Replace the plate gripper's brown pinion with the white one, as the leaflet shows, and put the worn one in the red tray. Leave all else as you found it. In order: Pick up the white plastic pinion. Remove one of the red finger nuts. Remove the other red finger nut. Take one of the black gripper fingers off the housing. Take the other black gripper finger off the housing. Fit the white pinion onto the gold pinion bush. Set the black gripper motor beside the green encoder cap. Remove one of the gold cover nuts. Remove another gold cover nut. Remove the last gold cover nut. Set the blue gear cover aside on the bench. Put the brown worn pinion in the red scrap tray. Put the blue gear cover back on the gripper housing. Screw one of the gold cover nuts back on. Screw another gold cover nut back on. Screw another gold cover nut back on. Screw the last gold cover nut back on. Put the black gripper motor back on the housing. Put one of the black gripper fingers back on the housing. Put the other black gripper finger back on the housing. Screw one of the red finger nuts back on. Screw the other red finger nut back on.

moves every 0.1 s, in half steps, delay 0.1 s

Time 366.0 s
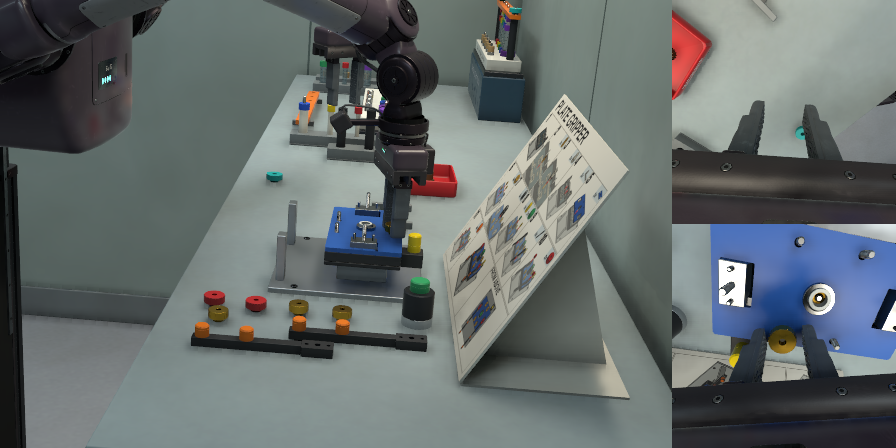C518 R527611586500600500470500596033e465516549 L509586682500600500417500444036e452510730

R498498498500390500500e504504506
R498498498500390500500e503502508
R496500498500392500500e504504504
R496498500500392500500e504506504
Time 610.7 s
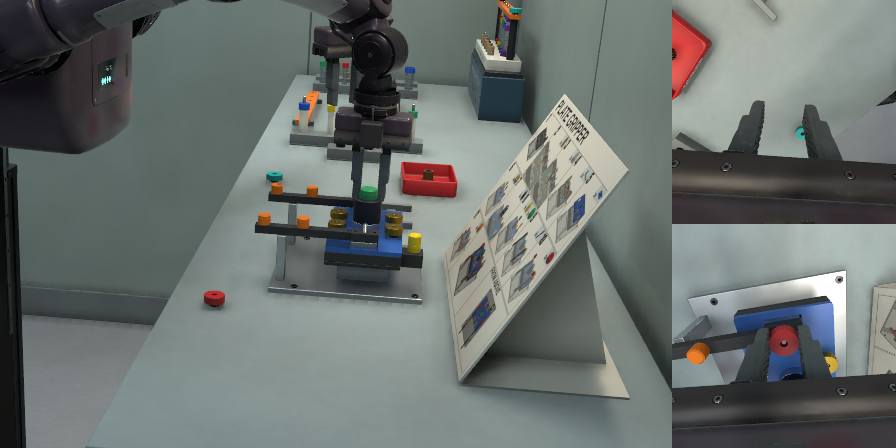C518 R519607612500600500599500486026e468518560 L509586683500600500417500444036e452510730

hold
R496498498500500500514
R496498498500500500511
hold
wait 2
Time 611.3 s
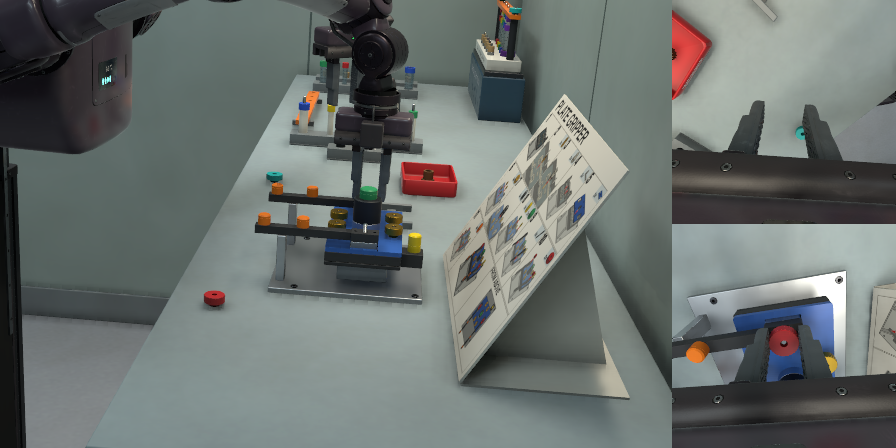C518 R519607611500600500599500487034e468518560 L509586683500600500417500444036e452510730

hold
R498498498500498498500
R496478498500486498500
R494450494500472500500
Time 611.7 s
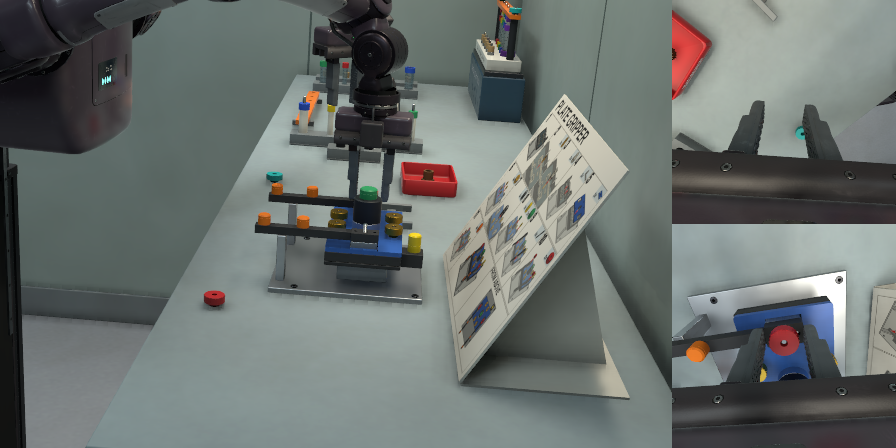C518 R519607611500600500599500487036e467518560 L509586683500600500417500444036e452510730

R474444472500458500500
R450454446500446500500
R435472429500442500500
R430486421500442500500e454468418
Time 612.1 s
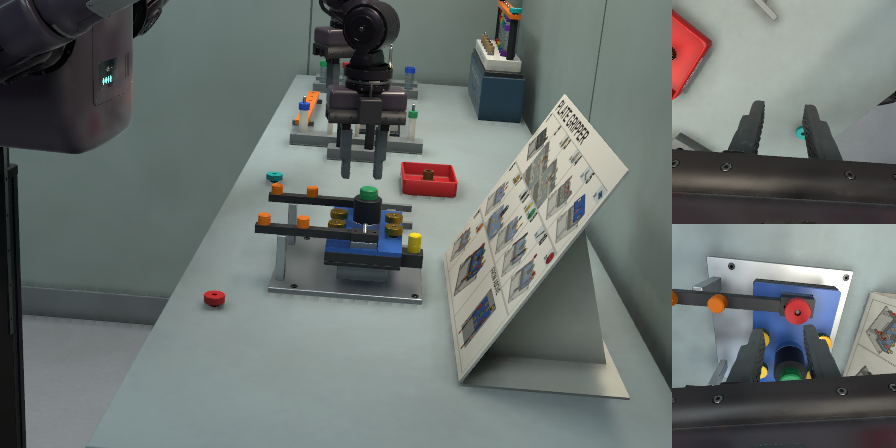C518 R514596606501600500598499518036e462510552 L509586683500600500417500444036e452510730

R426496418500442502500e450474420
R426502422500442502500e448482422
R428506422500442500500
R428508420500442500500
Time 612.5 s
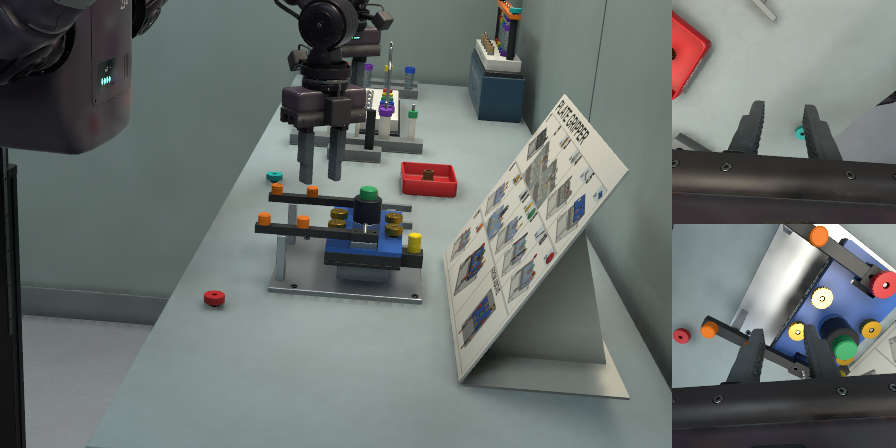C518 R499595588501600500581499559036e451504533 L509586682500600500417500444036e452510730

R428514420500442502500
R430520421498442502500
R431530425498442500500e440512443
R435540429500442500500e442528442
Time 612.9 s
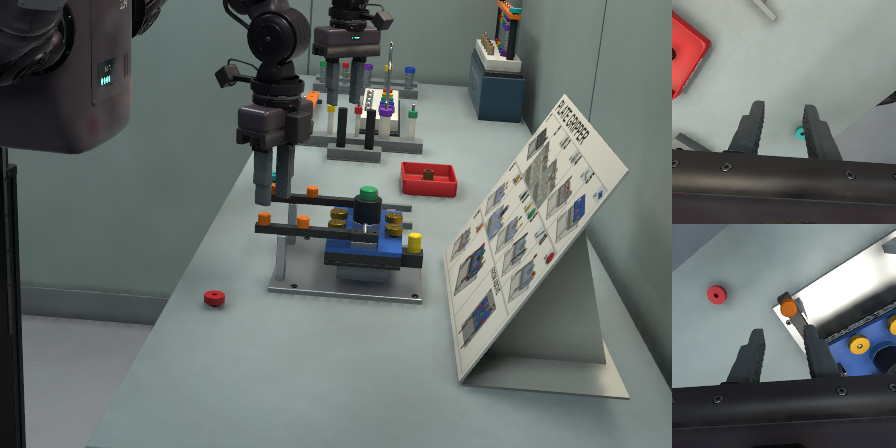C518 R484598571501600500547500588036e437505516 L509586682500600500417500444036e452510730

R441556437500442500500e458554441
R450570446500442502500e474564448
R467576461498440500500e493562465
R482576479498442500500e510562477
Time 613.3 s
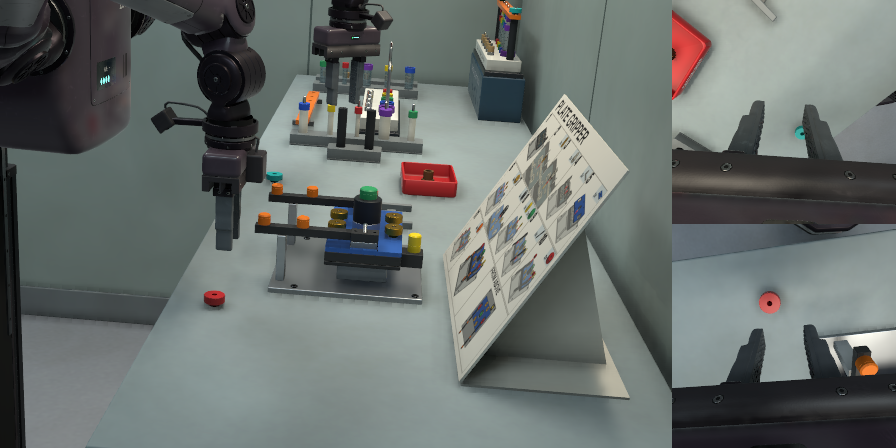C518 R471610557500600501504499600036e426515503 L509586682500600500417500444036e452510730

R490548493498462500500e513542489 L498500502
R496516498500486500500
hold
hold
